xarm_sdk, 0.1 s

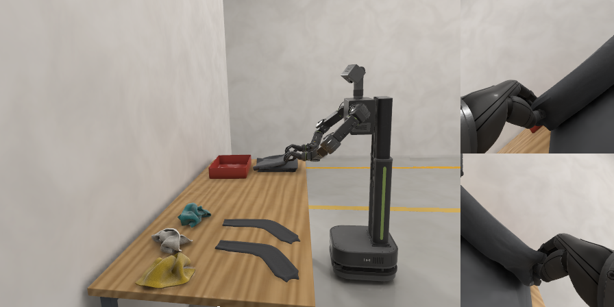R 542 -107 79, 78 8 -62, 62 6 78, 0, tips 10 40 101, 18 51 106, 3 50 106, -10 44 103, -24 45 92. L 542 118 81, 78 -5 -63, -63 5 -78, 1, tips 15 -36 103, 18 -52 107, 2 -49 106, -11 -41 103, -23 -43 92. Base. Camera 440 2445 676, 21 -95 -22, -98 -20 -6
right.set_servo_cartesian([542.5, -107.0, 79.1, 128.4, 0.1, 95.6])
right.set_gripper_position(0)
right.move_thumb(9.7, 40.1, 101.0)
right.move_index(18.4, 51.1, 105.9)
right.move_middle(2.9, 50.3, 105.5)
right.move_ring(-10.2, 44.2, 102.5)
right.move_little(-23.6, 44.8, 91.8)
left.set_servo_cartesian([542.3, 118.0, 80.5, -128.8, 0.0, -94.1])
left.set_gripper_position(13)
left.move_thumb(14.8, -36.4, 102.7)
left.move_index(17.8, -51.7, 106.6)
left.move_middle(2.2, -48.8, 105.7)
left.move_ring(-10.7, -41.4, 102.5)
left.move_little(-23.2, -43.2, 92.1)
base.move(0.0, 0.0, 0.0)

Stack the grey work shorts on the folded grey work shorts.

right.set_servo_cartesian([527.8, -107.1, 68.2, 127.2, 0.0, 95.6])
right.move_thumb(17.9, 67.3, 83.0)
right.move_index(16.6, 28.1, 94.9)
right.move_middle(4.0, 38.8, 99.8)
right.move_ring(-11.0, 43.6, 101.8)
right.move_little(-23.5, 44.8, 91.8)
left.set_servo_cartesian([527.3, 118.2, 69.9, -127.6, 0.1, -94.1])
left.set_gripper_position(0)
left.move_thumb(18.5, -67.6, 82.6)
left.move_index(15.9, -26.2, 94.3)
left.move_middle(3.9, -36.2, 99.5)
left.move_ring(-10.6, -41.5, 102.4)
left.move_little(-23.3, -43.1, 92.1)
base.move(0.1, 0.2, 0.0)
